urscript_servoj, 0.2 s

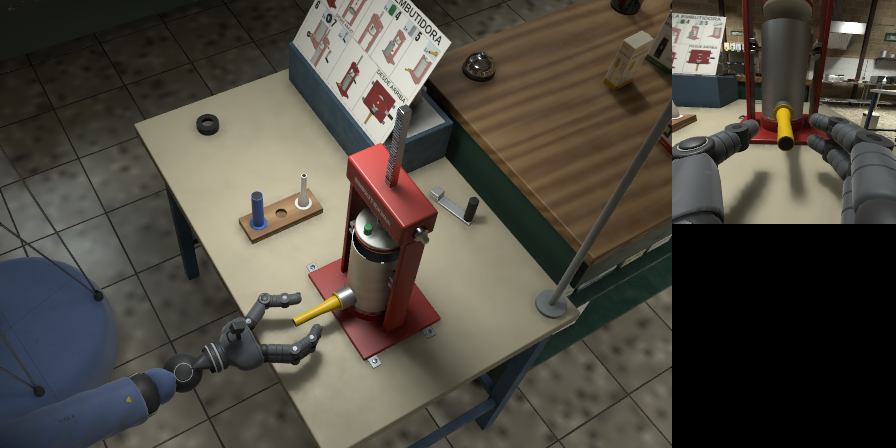R joints 53 57 -104 99 46 -4 155, 851 -269 70, 88 48 0, 48 -88 -1, 65, tips 0 -44 176, 15 43 178, -15 43 178. Torso joints 695. Base. Camera 848 -966 1387, 5 58 -81, 100 0 5
servoj([0.9264, 1.0027, -1.8096, 1.7200, 0.7993, -0.0743, 2.7106])
rq_move(146)
set_thumb([0.000, -0.044, 0.176])
set_index([0.015, 0.043, 0.178])
set_middle([-0.015, 0.043, 0.178])
set_torso([0.695])
set_base([0.000, 0.000, 0.0000])

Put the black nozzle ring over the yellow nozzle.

servoj([0.9345, 1.0836, -1.8440, 1.8041, 0.7894, -0.0703, 2.6451])
rq_move(145)
set_thumb([0.000, -0.045, 0.176])
set_base([0.000, 0.000, 0.0002])
